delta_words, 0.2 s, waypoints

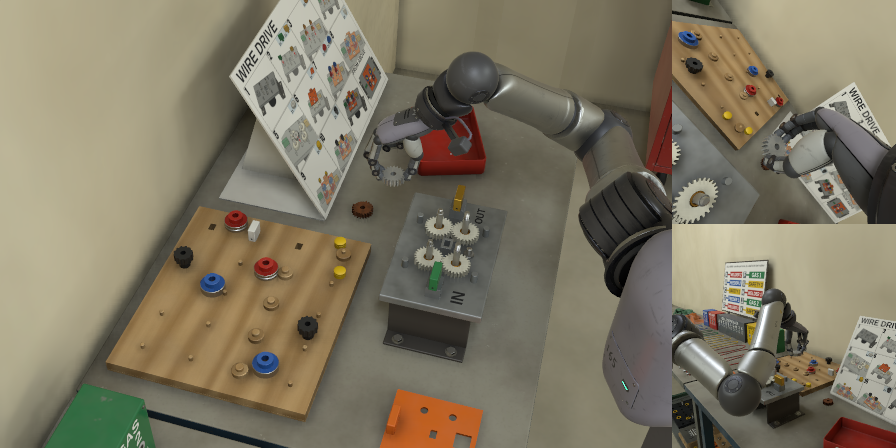R 90 899 1029, 0 100 0, -98 0 20, 26, tips 13 20 104, 20 58 105, 6 58 105, -8 36 47. Base. Camera 1075, 0 70 71, 100 -1 0

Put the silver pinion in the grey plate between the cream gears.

R left 2 down 1 tipaway 0 close 15t501513497i499494499m500494498r500500500 B488512500
